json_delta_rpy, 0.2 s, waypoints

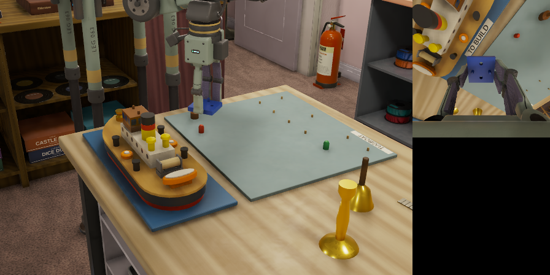R 728 -116 153, 0 0 -100, -54 84 0, 53. Base. Camera 1593 -656 587, -75 47 -46, 53 85 0

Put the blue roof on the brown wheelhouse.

{"arm": {"position": {"x": -24.5, "y": -32.4, "z": 9.0}, "rotation": {"roll": -0.5, "pitch": 0.0, "yaw": -9.5}, "grip": 0.36}, "base": {"forward": 0.2, "left": -0.1, "turn_left": 0.0}}
